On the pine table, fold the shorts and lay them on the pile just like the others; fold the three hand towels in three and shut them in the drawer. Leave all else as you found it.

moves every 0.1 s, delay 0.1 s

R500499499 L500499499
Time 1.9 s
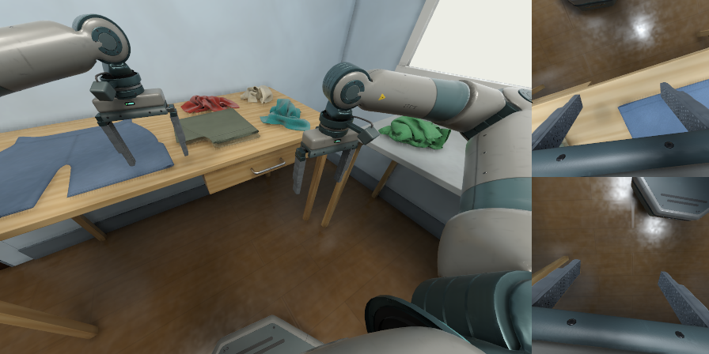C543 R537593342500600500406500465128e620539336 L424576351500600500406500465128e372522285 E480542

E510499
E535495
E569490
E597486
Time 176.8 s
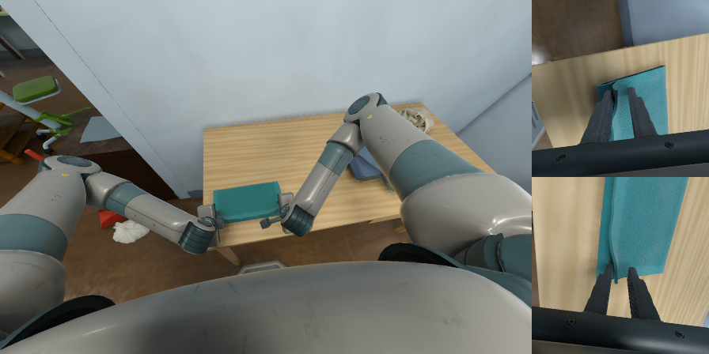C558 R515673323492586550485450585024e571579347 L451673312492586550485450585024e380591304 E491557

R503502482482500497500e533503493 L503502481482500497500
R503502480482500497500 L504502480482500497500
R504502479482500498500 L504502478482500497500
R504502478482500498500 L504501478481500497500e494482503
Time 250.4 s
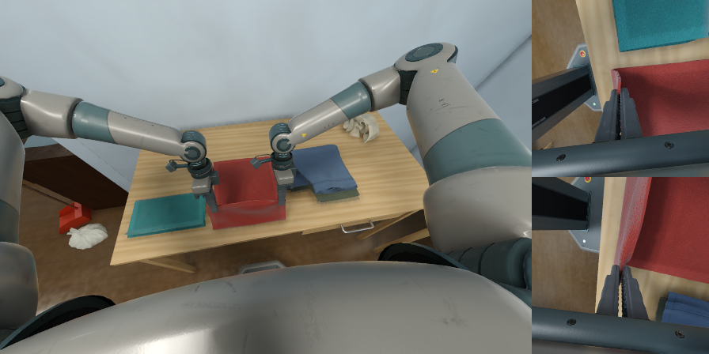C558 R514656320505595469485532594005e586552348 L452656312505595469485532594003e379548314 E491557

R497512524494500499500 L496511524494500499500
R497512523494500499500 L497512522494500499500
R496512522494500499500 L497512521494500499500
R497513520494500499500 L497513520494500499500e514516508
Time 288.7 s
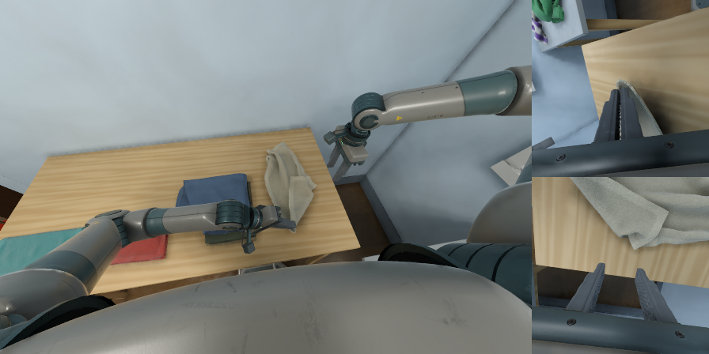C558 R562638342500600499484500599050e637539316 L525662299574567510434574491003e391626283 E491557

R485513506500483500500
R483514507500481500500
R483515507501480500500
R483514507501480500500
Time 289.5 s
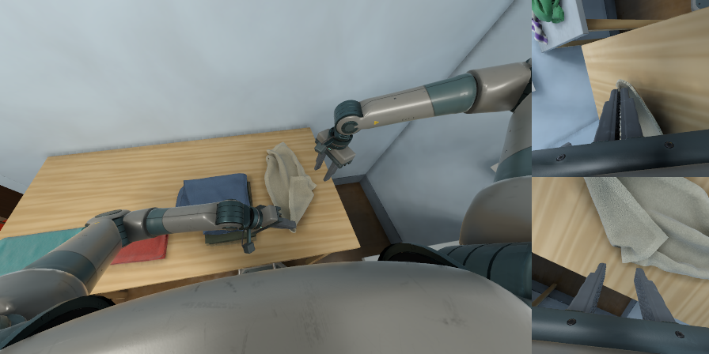C558 R553647346500600500450500587047e628543326 L525662299574567510434574491003e391626284 E491557

R482514507501480500500
R483514507501480500500
R483515507501480500500
R483515507500480500497
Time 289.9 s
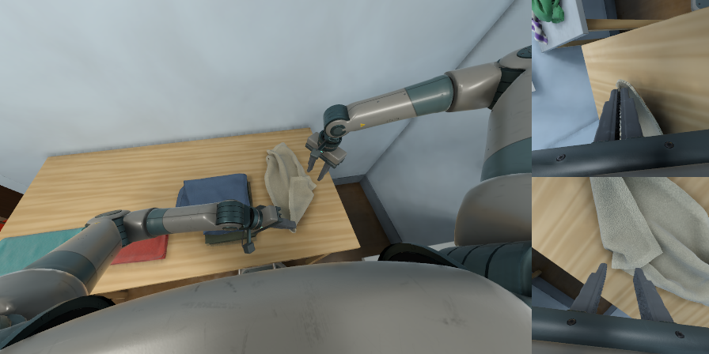C558 R548652348500600500433500574044e621544331 L525662299574567510434574491003e392626283 E491557

R482515507500480500500
R482515507500480500500
R482514507500480500500e478504514
R483514507501480500500
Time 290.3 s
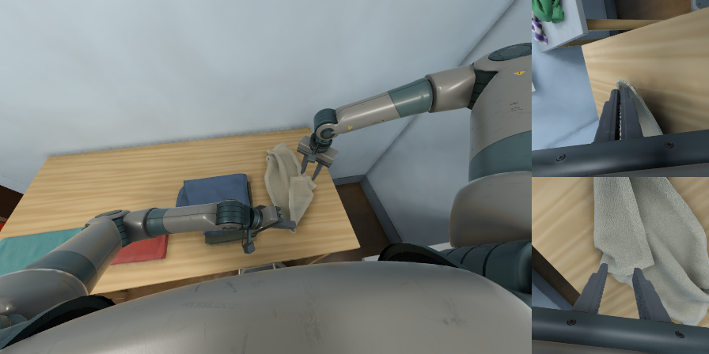C558 R543657351500600499418501557041e615547335 L525662299574567510434574491003e392626283 E491557

R483514507501480500500
R483515507501480500497
R483515507500480500500
R483514507500480500500
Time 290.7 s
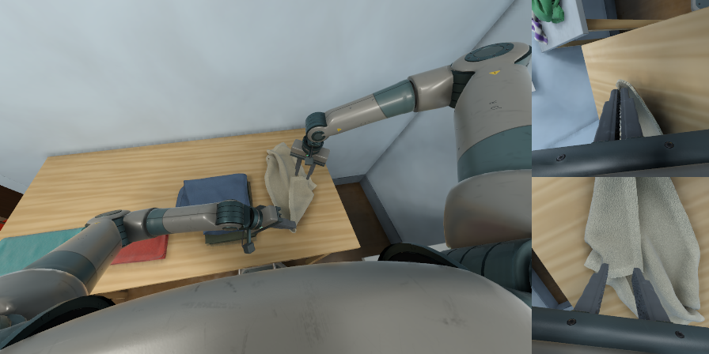C558 R538661353500600500408500538038e608549339 L525662299574567510434574491003e392626283 E491557

R483514507500480500500
R484514507500481500500
R488510504501486500500
hold
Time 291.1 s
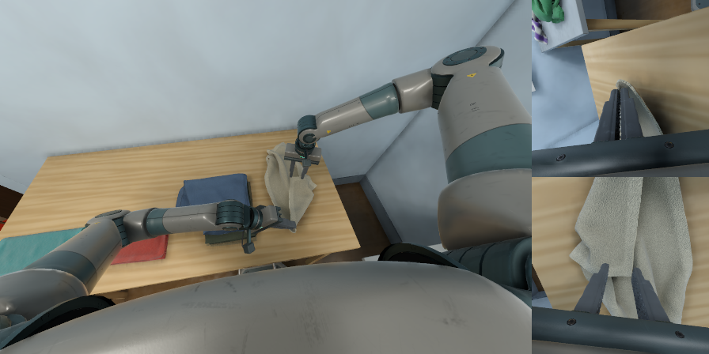C558 R533666356500600500402500518038e602551342 L525662299574567510434574491003e392626283 E491557

R497501500
hold
hold
R499506499
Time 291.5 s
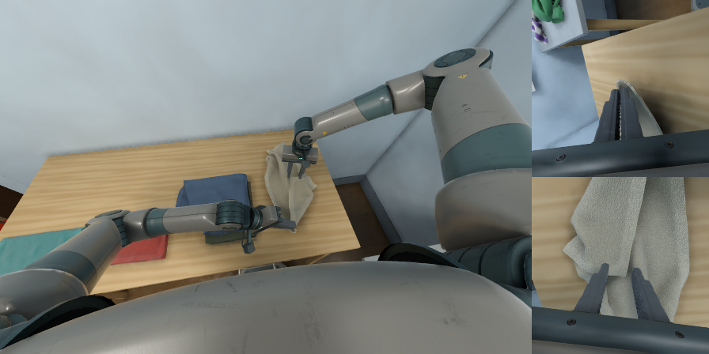C558 R531668357500600500401500511038e600552343 L525662299574567510434574491003e392626283 E491557

R499512499
R500517499
R500517499
R500516499
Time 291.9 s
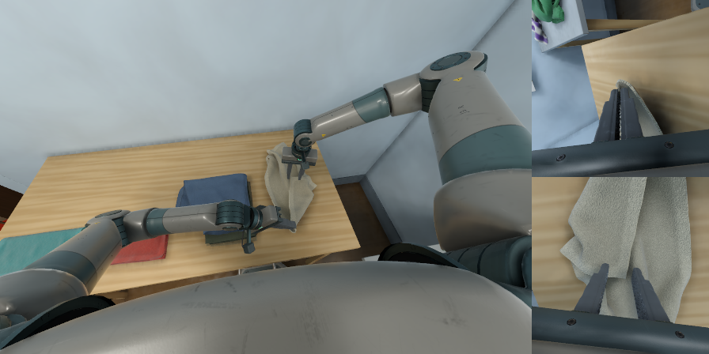C558 R531671357500600500401500511038e599555343 L525662299574567510434574491003e392626283 E491557

R499514499e497515500
R500513499e501517498
R500511500e502519497
R500509499500500500497
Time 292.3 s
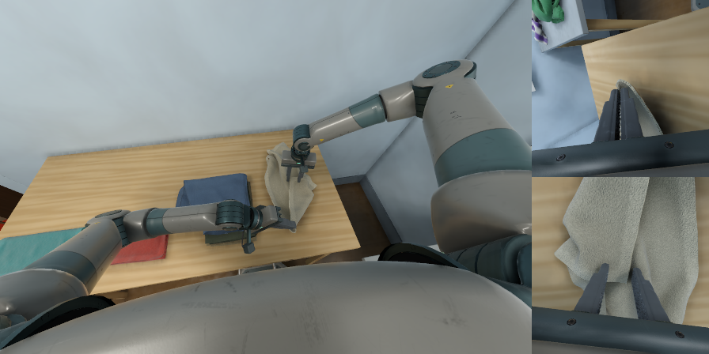C558 R531676357500600500401500511038e599559343 L525662299574567510434574491003e392626283 E491557

R500508499500500500493
R501505499
R502502499500500500497
R503500499
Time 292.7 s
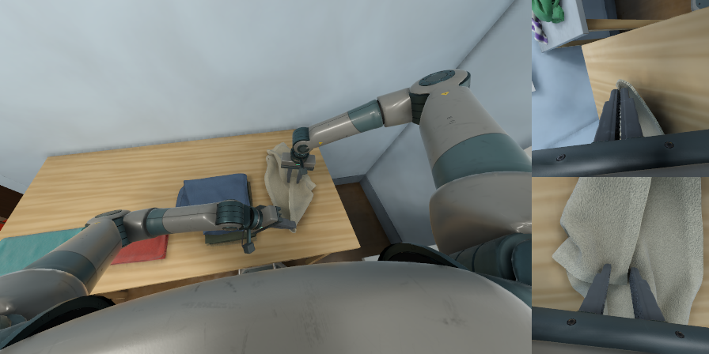C558 R531679357500600500401500511031e599562343 L525662299574567510434574491003e392626283 E491557

R503499499500500500495
R503500498
R503500498500500500496
R503500498
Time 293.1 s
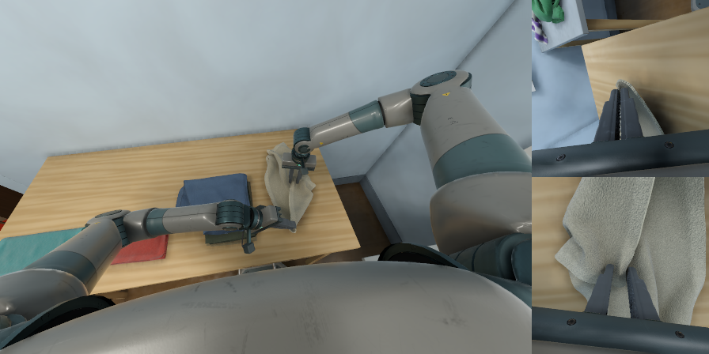C558 R532679357500600500401500511023e600563342 L525662299574567510434574491003e392626283 E491557

R503499499500500500496
R503499499
R503499499500500500493
R503500499500500500493
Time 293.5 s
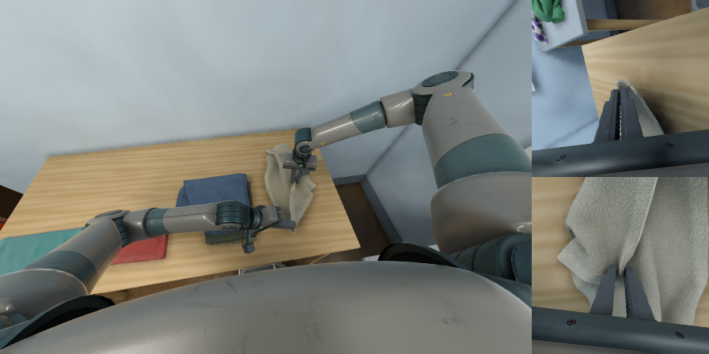C558 R533679357500600500401500511015e601562342 L525662299574567510434574491003e392626283 E491557

R503499499500500500495
hold
hold
hold
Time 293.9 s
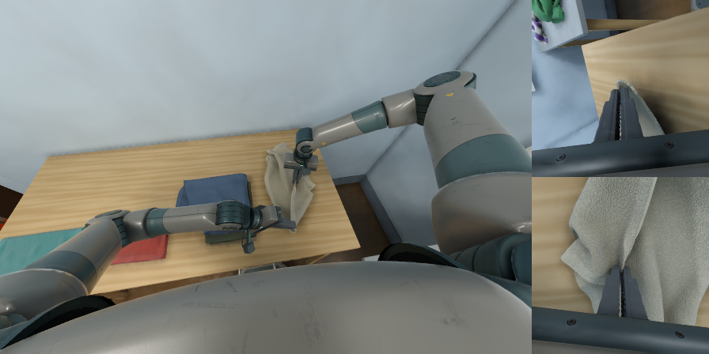C558 R534679356500600500401500511004e602562342 L525662299574567510434574491003e392626283 E491557

hold
R500500499
hold
R501500499
R501500499
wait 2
R503489501500503500500 L497492504501504503500
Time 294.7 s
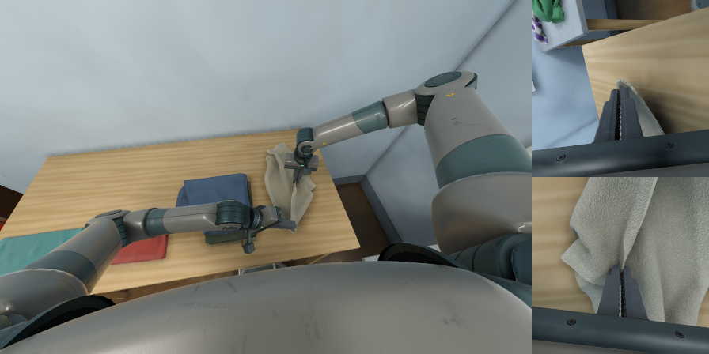C558 R534679356500600500401500511004e602562341 L525662299574567510434574491003e392626283 E491557

R506478503500507500500 L493485509501508506500
R508469505500510500500 L491478513501511509500
R509465505500511500500 L490475515501513511500
R508464506500511500500 L489474515501513511500
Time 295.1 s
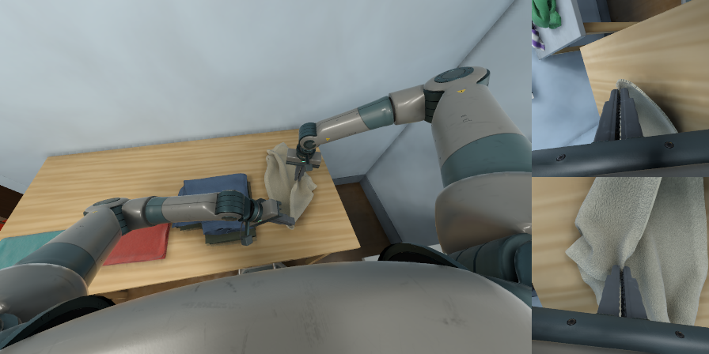C558 R536673358500600500402500518004e605560341 L523658302570571505429570497003e392620290 E491557

R508463506500511500500 L489474515501514511500
R508463505500511500500e512477495 L489474515501514511500
R509463505500511500500 L489474515501514511500
R509463505500512500500 L489473515501513511500
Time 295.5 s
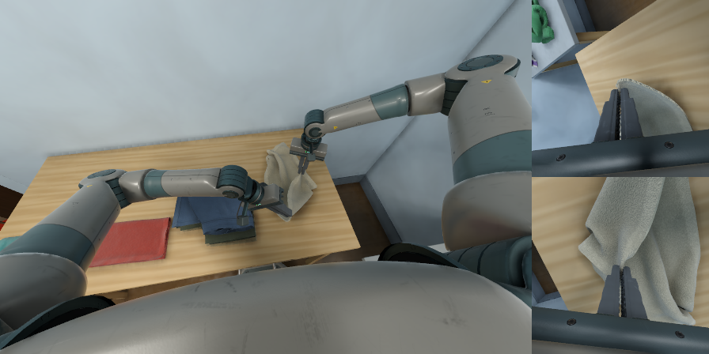C558 R539662360500600500404500529004e609553339 L520650307561579496421561509003e394606304 E491557

R509464504500512500500 L489472515501513511500e513450533
R509464504500512500500 L489472515501513511500e514450530
R509464503500512500500 L490472515501513511500
R508464503501512501500 L490473514502514511500
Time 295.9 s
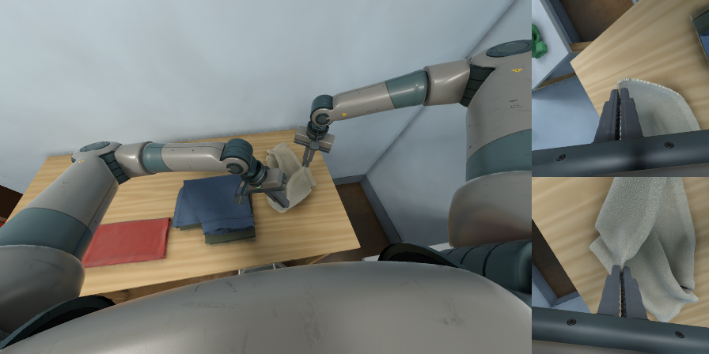C558 R542651361500600500409500541004e614546336 L517642312550586489417552521003e398591315 E491557

R509464503502512502500 L490473515505514512500
R508465504503512503500 L490472515506514512500
R509465503504512504500 L490472516508514512500
R509465503504512504500 L490472516508514511500
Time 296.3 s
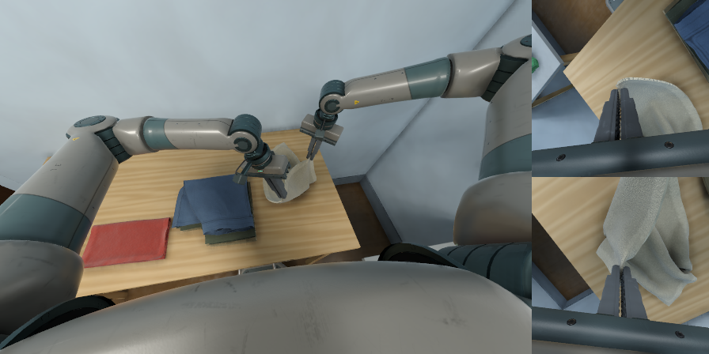C558 R545640363498600502415497552004e619541332 L514634317538592487415540535003e403577322 E491557

R509465503504512505500 L490472516508514511500
R508464504504512505500e518484483 L490472516508513511500
R508464504504512505500e517485483 L490471516508513511500
R509464503505513504500 L491471516508514511500
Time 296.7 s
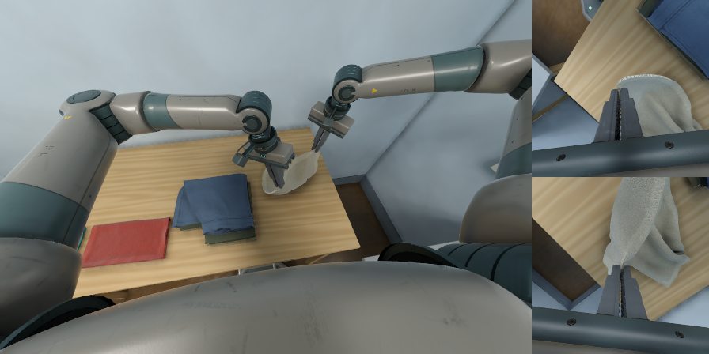C558 R548629364493599507422490562004e625537327 L511625322525596490418526550003e409565327 E491557

R508465503505513504500 L491471516508514511500
R508465503504513504500 L491471516508514512500
R508465503504512505500 L491470516508514512500
R508465503504512505500 L491470516508514512500
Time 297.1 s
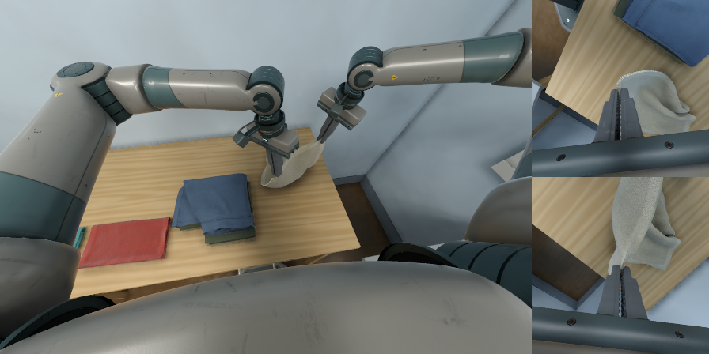C558 R550618366490599513432484571004e631532321 L508616328512599496424512564003e415553330 E491557

R507465502504512505500 L491470516508513511500
R506465501504512504500 L491469515508513511500
R505464501505512504500 L491469515508513511500
R504465501506512504500e510490486 L492468515509513510500
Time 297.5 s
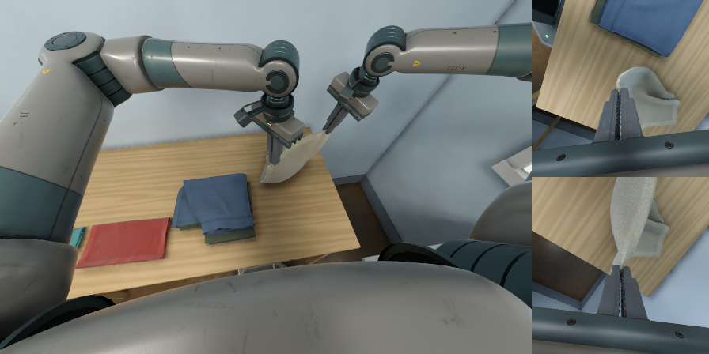C558 R553608367487597519442477578004e636530316 L505607333500600503434498575003e420542331 E491557

R503465502508511504500e511489485 L493468515511512508500
R504465502509511504500 L494467515512512507500
R503464501509510504500 L494466515513512506500
R503464501509510504500 L494465515513511506500
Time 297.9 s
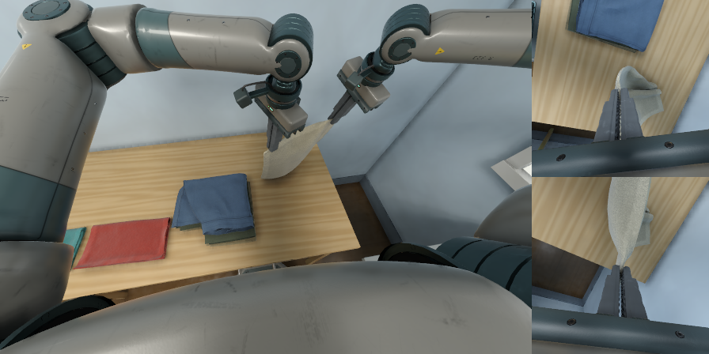C558 R554597368486595528453468582004e639527311 L504597338492599515445483582003e424532331 E491557

R503464500509510504500 L495465515513511506500e504467493
R503464500510510504500 L495464515513511506500
R503464500510510504500 L495464515513511506500
R503464500510509504500 L495464514513511506500
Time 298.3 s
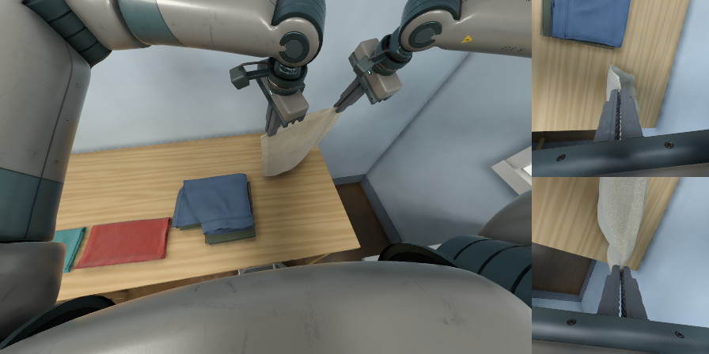C558 R555586368485591539463458583004e642525307 L502587343488595529457469584003e425522329 E491557

R503465500510509504500e505492489 L495463514513511506500
R502464500510509504500 L495463514513511506500
R502464500510510504500 L495463514513511506500
R502464499510510504500 L496464513513511506500
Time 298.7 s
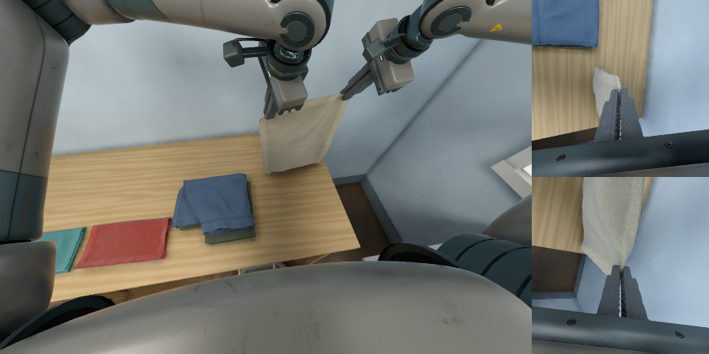C558 R557576369486586550473448581004e644523303 L501576348487589543469455584003e425513326 E491557

R501464500510510504500 L496464512513511506500
R501464500510508504500 L497464512512509505500
R500464500510505503500 L497464511512507504500
R500464500510503502500 L497464511511504503500
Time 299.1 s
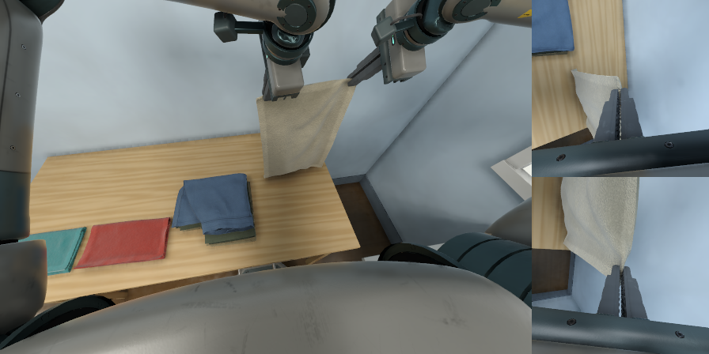C558 R557565369488580559483439578004e645521301 L500565353487582556481442580003e425505323 E491557

R500464500510503502500e501491493 L496464510511503502500
R500464500510503502500 L496464510511503502500
R499464500510502502500 L496464510511503502500
R499463500510502501500 L497464509511503502500
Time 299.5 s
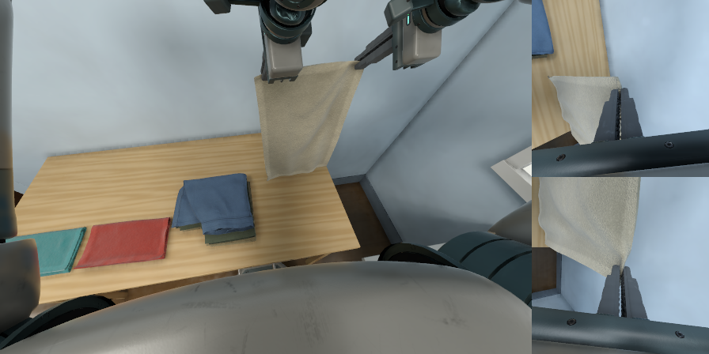C558 R558555370488573567487432572004e645518298 L499554356487574566486433573003e424499320 E491557

R499463500510502501500 L497464509511502502500
R500464500510502501500 L497464508511502502500
R500464500511502502500 L497464508511503502500
R499464500511502502500e499492495 L498463508511503502500
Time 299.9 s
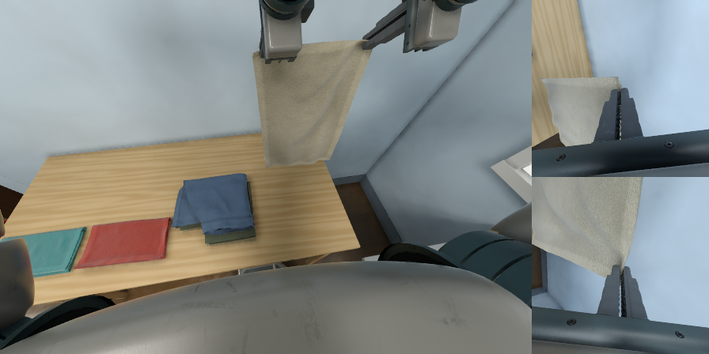C558 R558544370488566575489424565004e645516297 L499543360488566574489425565003e423494317 E491557

R499465500510502502500 L498465507511503501500
R499474499507502501500 L498474504
R499484499 L498485502505501500500
hold
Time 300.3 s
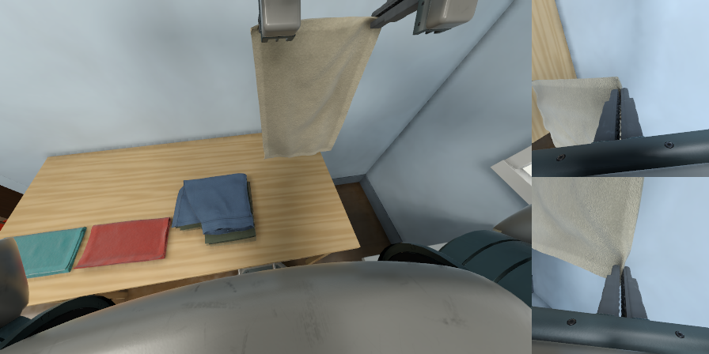C558 R558534370489558581492419558004e645513296 L498534362489558581492419558003e421489314 E491557

hold
R499498499501500500500
hold
hold
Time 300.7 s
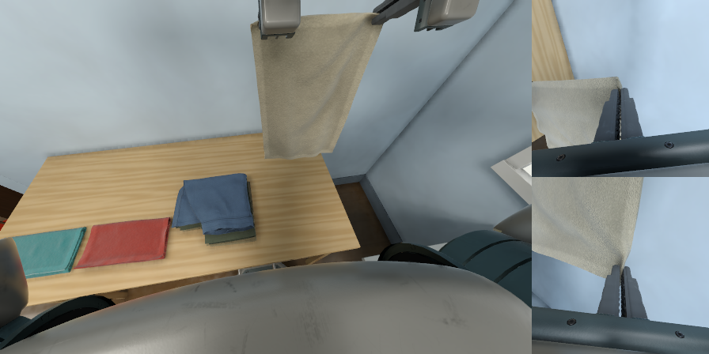C558 R558533371489557581492418557004e645513295 L498533362489557581492418557003e421489313 E491557

hold
R498498498 L498499498
R498497498 L498499498
hold
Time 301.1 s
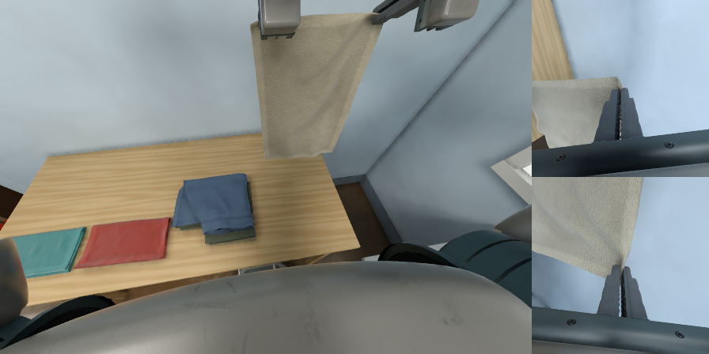C558 R558533370489557581492418557004e645513296 L498533362489557581492418557003e421489313 E491557

hold
hold
hold
hold
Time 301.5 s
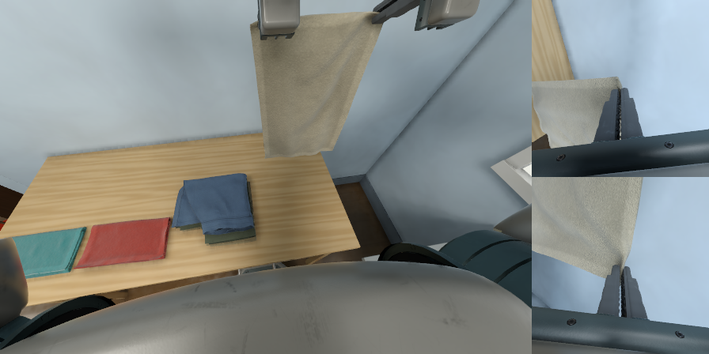C558 R558533370489557581492418557004e645512296 L498533362489557581492418557003e421489313 E491557

hold
R498499498 L498499498
hold
hold
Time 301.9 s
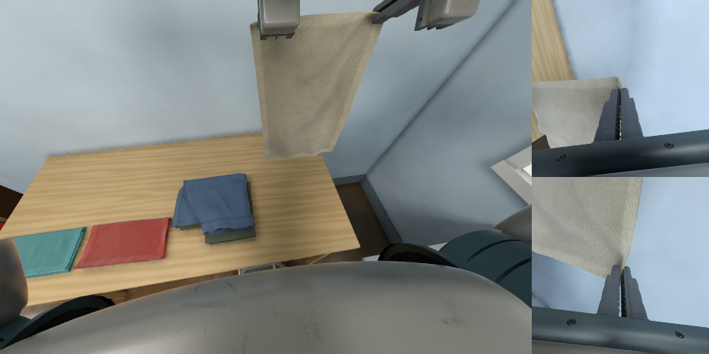C558 R558533370489557581492418557004e645512296 L498533362489557581492418557003e421489313 E491557

L499499498
hold
hold
hold
hold
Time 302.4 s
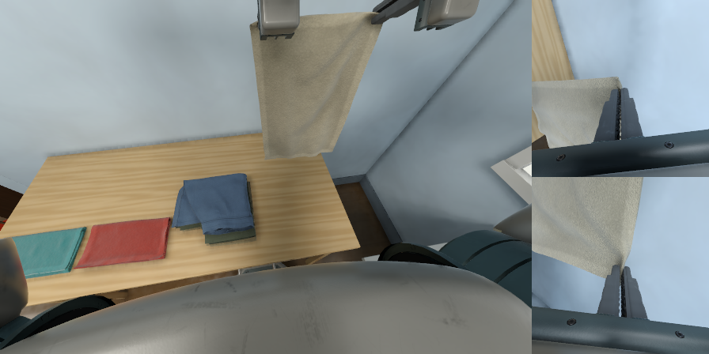C558 R557533370489557581492418557004e645512296 L498533362489557581492418557003e421489313 E491557

hold
hold
hold
hold
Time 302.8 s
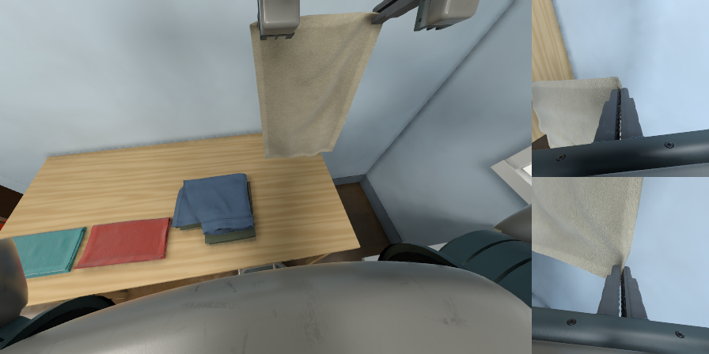C558 R557533370489557581492418557004e645512296 L498533362489557581492418557003e421489313 E491557

B496497500
B486489500
B473479500
B463472500
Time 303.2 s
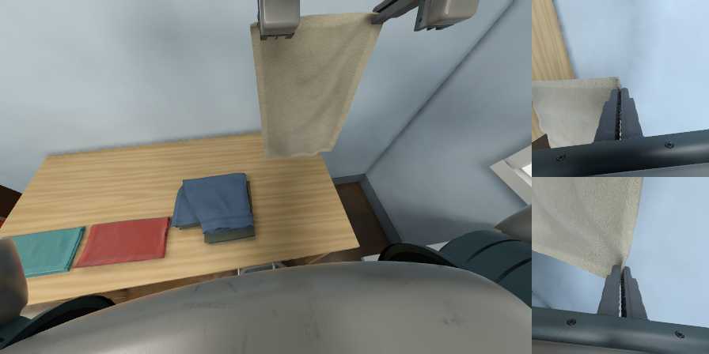C558 R558533370490558581492418557004e646512294 L498533362489558581492418557003e423489312 E491557

B460469500
B464472500
B474480500
B488491500
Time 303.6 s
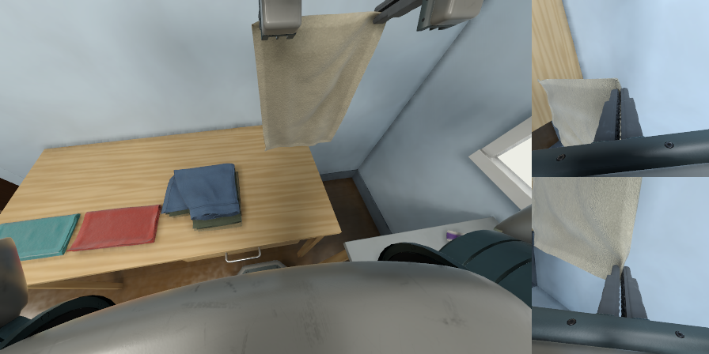C558 R558532370489557582493418556004e644513297 L499532362489557582493418556003e420489315 E491557

hold
hold
hold
hold
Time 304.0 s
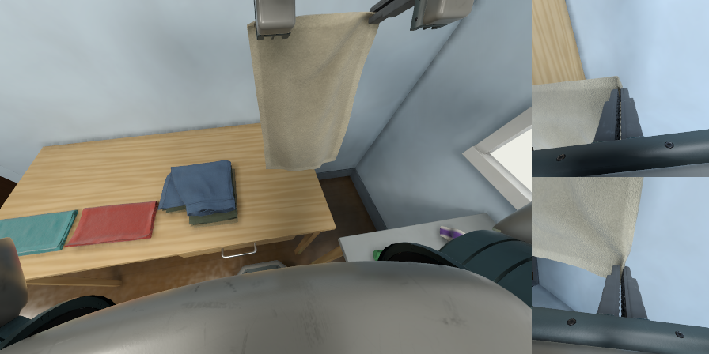C558 R556533371489558581492418557004e644511296 L497533363489557581492418557003e420489313 E491557

R508496491
hold
hold
hold
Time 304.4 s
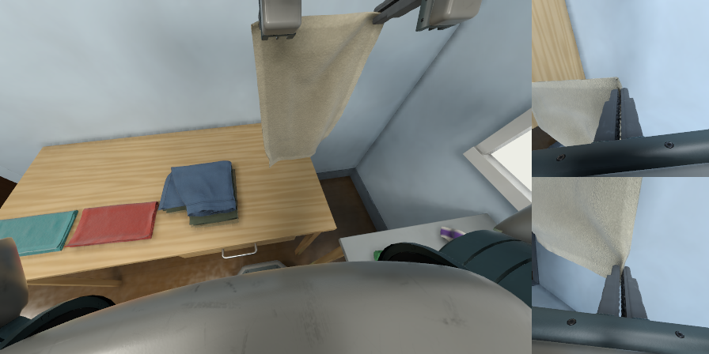C558 R558533370489557581492418556004e644513296 L499533362489557581493418556003e421489314 E491557

hold
hold
hold
hold
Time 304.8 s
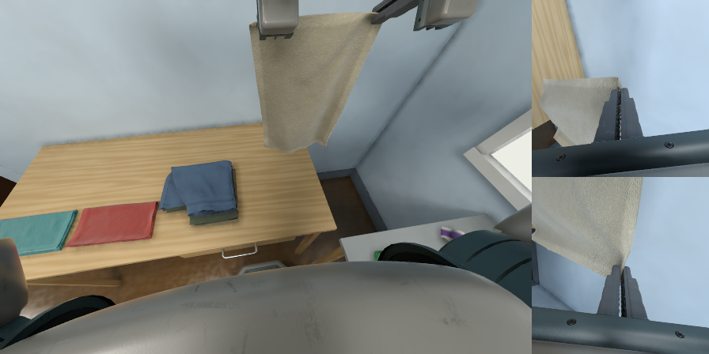C558 R557533370489557581492418557004e645512295 L498533362489557581492418557003e421489313 E491557

R500499498 L500499498
R498499499
hold
hold
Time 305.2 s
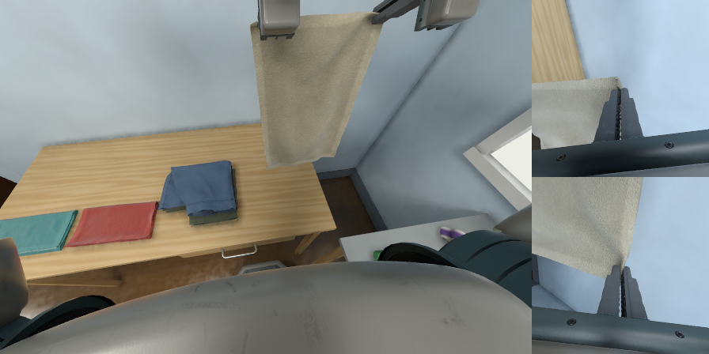C558 R557533370489557581492418557004e644512296 L498533362489557581492418557003e421489314 E491557

hold
hold
hold
hold
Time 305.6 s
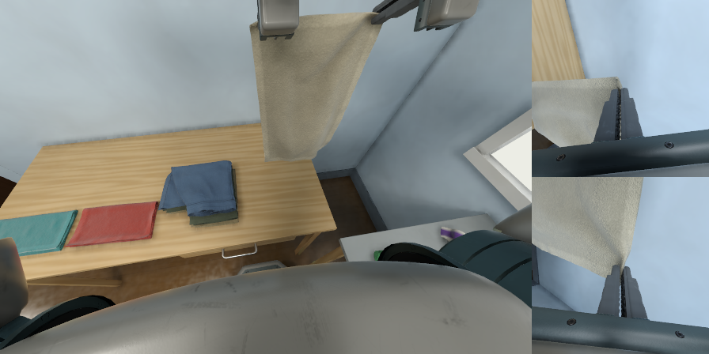C558 R558533370489557581492418557004e645512296 L498533362489557581492418557003e421489313 E491557

hold
hold
hold
hold
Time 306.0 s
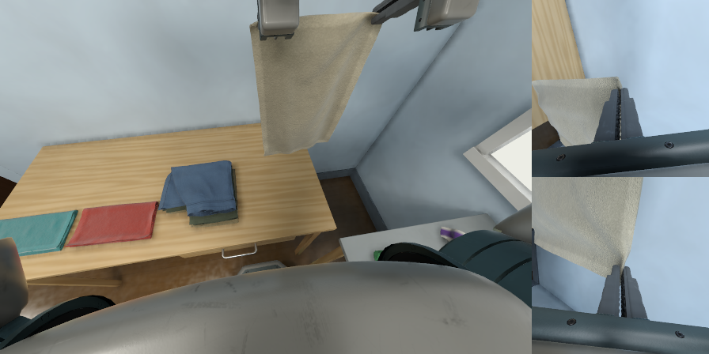C558 R557533370489557581492418557004e645512296 L498533362489557581492418557003e421489313 E491557

hold
hold
hold
hold
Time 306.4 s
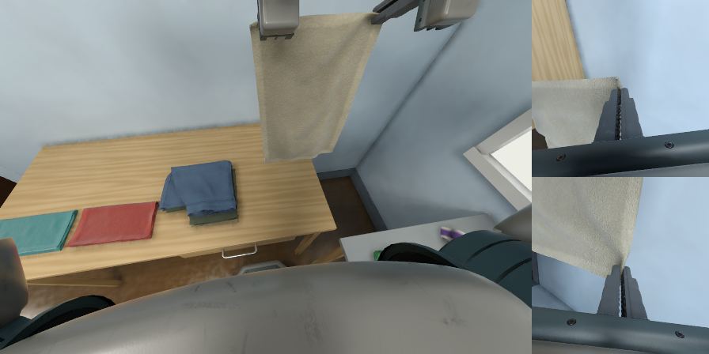C558 R557533370489557581492418557004e645512296 L498533362489557581492418557003e421489313 E491557

hold
hold
hold
hold
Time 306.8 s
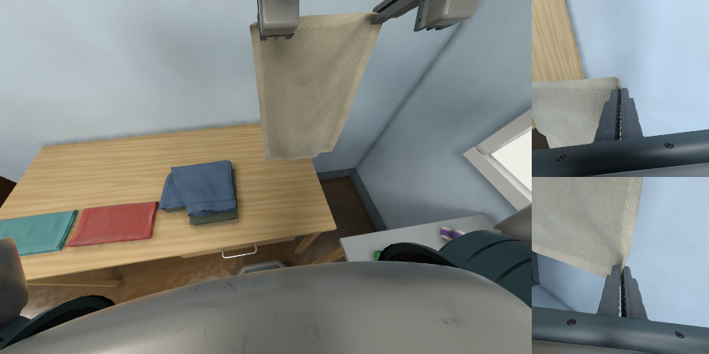C558 R557533370489557581492418557004e645512296 L498533362489557581492418557003e421489313 E491557

hold
hold
hold
hold
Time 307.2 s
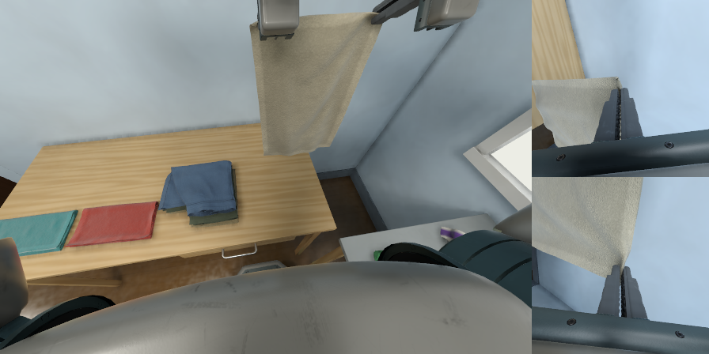C558 R557533370489557581492418557004e645512296 L498533362489557581492418557003e421489313 E491557

hold
hold
hold
hold
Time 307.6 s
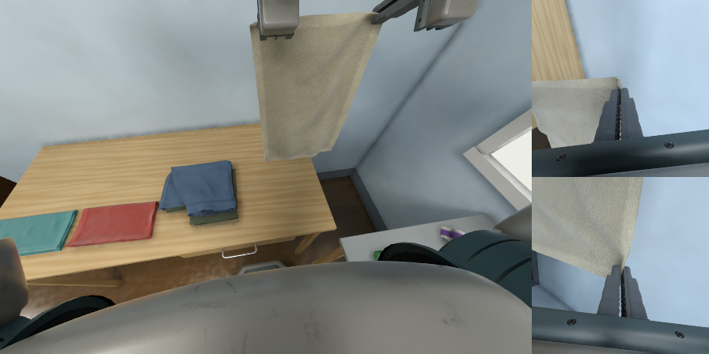C558 R557533370489557581492418557004e645512296 L498533362489557581492418557003e421489313 E491557

hold
hold
hold
hold
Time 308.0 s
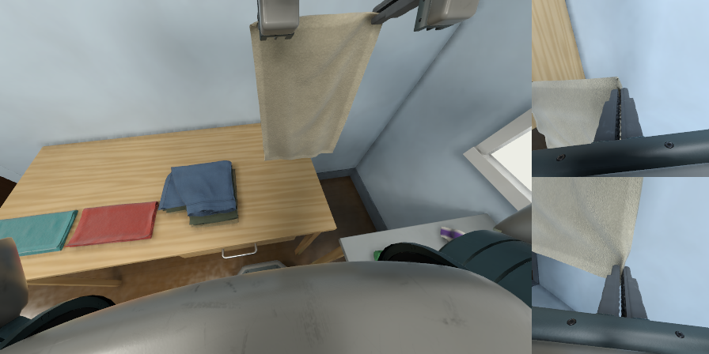C558 R557533370489557581492418557004e645512296 L498533362489557581492418557003e421489313 E491557

hold
hold
hold
hold
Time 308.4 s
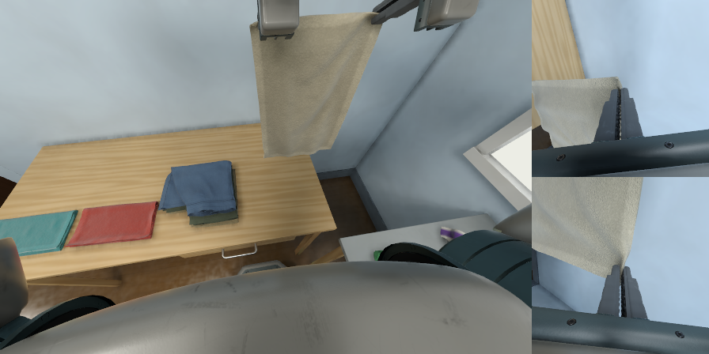C558 R557533370489557581492418557004e645512296 L498533362489557581492418557003e421489313 E491557

hold
hold
hold
hold
